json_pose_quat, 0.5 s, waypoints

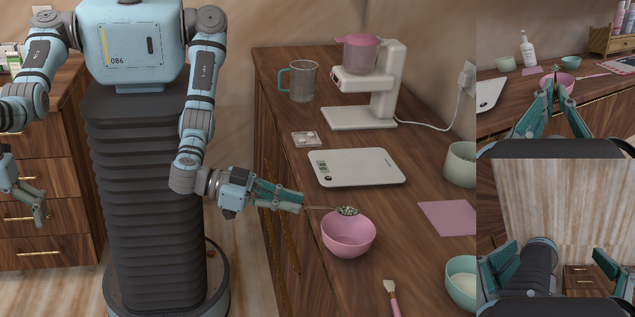R 553 -212 83, 0 0 -100, 0 -100 0, 120. L 563 353 94, 30 94 -16, 95 -32 -8, 8. Camera 1243 185 640, -84 7 -53, 9 100 -1
{"right": {"position": [0.553, -0.212, 0.083], "rotation": [0.000, 1.000, 0.000, -0.001], "gripper": 0.120}, "left": {"position": [0.563, 0.353, 0.094], "rotation": [0.405, -0.633, -0.422, -0.507], "gripper": 0.008}}

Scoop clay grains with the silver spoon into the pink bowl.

{"left": {"position": [0.555, 0.362, 0.091], "rotation": [0.404, -0.771, -0.329, -0.365], "gripper": 0.000}}
